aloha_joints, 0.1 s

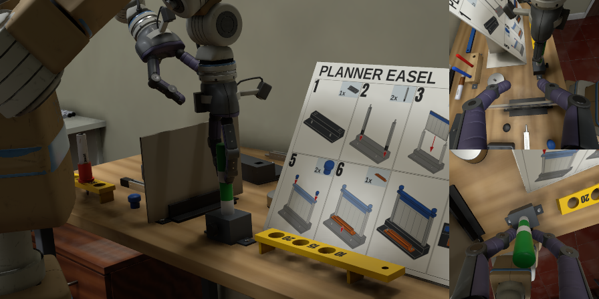R joints 134 -4 -124 102 -46 32 -71, 359 -60 112, 0 0 -100, -5 -100 0, 21, tips 0 -19 146, 0 18 146. L joints 134 47 -113 135 -33 4 -156, 359 85 222, 27 -66 -70, -95 -32 -6, 40, tips 0 28 146, 0 -28 146. Torso joints 374. Base. Camera -19 -1131 416, 32 92 -23, 93 -35 -7
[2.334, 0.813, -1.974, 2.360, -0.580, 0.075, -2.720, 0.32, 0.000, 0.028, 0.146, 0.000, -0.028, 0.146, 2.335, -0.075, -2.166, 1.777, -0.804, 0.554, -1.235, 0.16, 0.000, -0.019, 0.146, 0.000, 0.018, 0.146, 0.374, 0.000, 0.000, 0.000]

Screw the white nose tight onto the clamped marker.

[2.334, 0.814, -1.974, 2.361, -0.580, 0.075, -2.720, 0.32, 0.000, 0.028, 0.146, 0.000, -0.028, 0.146, 2.283, -0.046, -2.095, 1.762, -0.907, 0.532, -0.806, 0.01, 0.000, 0.014, 0.127, 0.000, -0.025, 0.117, 0.374, 0.000, 0.000, 0.000]
